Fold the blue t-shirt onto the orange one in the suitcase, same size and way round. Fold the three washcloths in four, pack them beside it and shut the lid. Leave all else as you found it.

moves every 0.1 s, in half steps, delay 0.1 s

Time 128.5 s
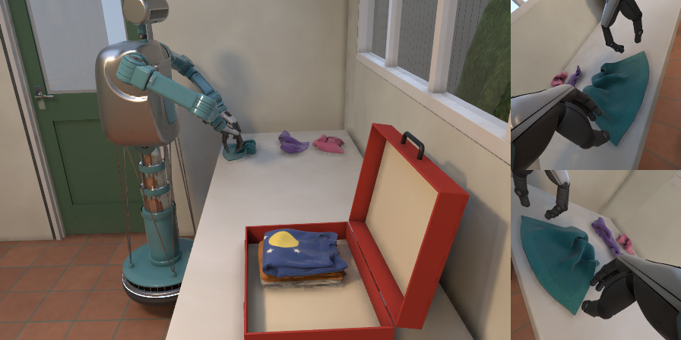C522 R463674743500600500588500547031t515524624i521570626m504570625e443598663 L458675799500600500415500552031t515476624i521430625m504430625e396585853

R498514507500464500500e506488495 L499524498500512500500
R498520504500464500500e506488495 L500526500
R498524504501468502500 L500528500500504500500
R498536501501478502500 L499528498
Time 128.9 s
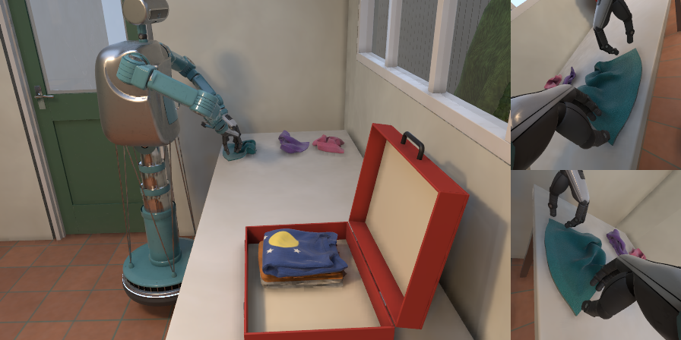C522 R462676744500600500575500566031t515524624i521570626m504570625e444596662 L458679799500600500418500557031t515476624i521430625m504430625e397586852

R498544501500488500500 L500524500
R497532500 L501514502
hold
Lm500499501
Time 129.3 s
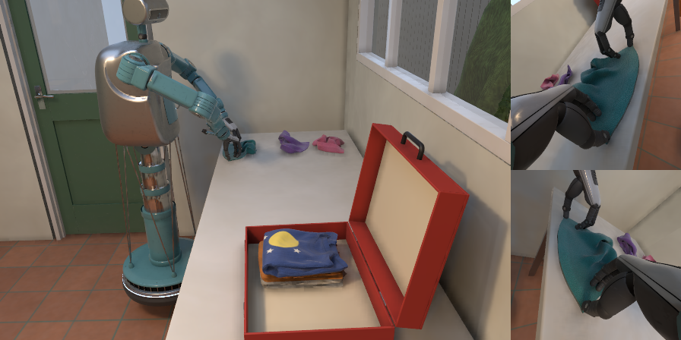C522 R462683745501600500567500574031t515524624i521569625m504569625e443598663 L458683798500600500419501558031t515476624i521431625m504431625e398589850

L498506501i500499501
hold
Rm500501501
R500508500t500503500i500498500m500500501 L501506502t500499500i500501500
R501508502t501510498i500494499m500498500 L503506500t501492499i500505499m500502500
R503508503t501517496i500490498m500496499 L504506499t501485497i500509498m500504499
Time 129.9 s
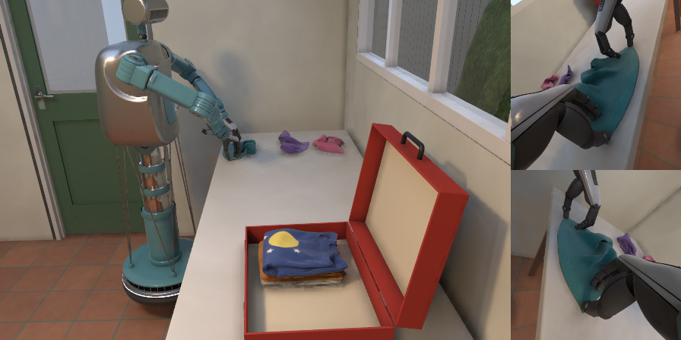C522 R463683745501600500568499574029t515524624i521568625m504568625e443598664 L459683798501600500419501558030t515476624i521432625m504431625e399589850

R505508503t502518495i500489497m500495498 L504506499t502481495i500511497m500505499
R503506503i500491498m500495499 L504506499t501485496i500509498m500505499
R503504503t500507498m500496500 L504504499i500506498m500504499
R503504503t500504499i500496499 L503504497i499505499m500503500
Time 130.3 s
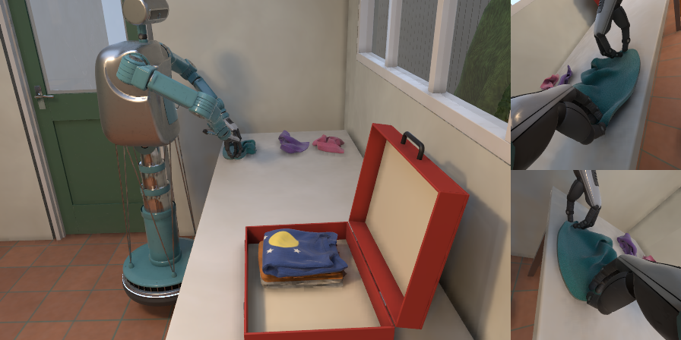C522 R463684746500600500568500574003t517542620i521557623m504563623e443598665 L460684798500600500419501558005t516459621i521441623m504437623e399590850

R504504505t500504499i499496499m500497500 L503504497t500494498i499506499m500503500
R504504505t500505499 L505502496m500503500
R504502505i500497500m500498501 L506504498t501492498i500507498m500503500
R504502502t500506498i500497499m500498500 L506504498m500503500
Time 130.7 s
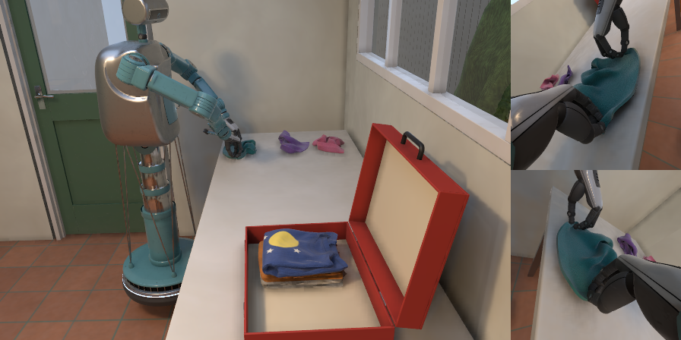C522 R464684747500600500567500574000t517543620i520554622m504559623e443598666 L460683797500600500419500558004t516460621i520442624m504440623e400590850

Rt500506498i500496499m500497500 Lt501491497i500507498m500503500
Rt500506498i500496499m500497500 L500504500t501490497i500508498m500503500
R502504499500500500500 Lm500503499
Rt500507498i500495499 Li499509497m500503499
R502504499m500497499 Lt500489496m500504499
Rt500508497
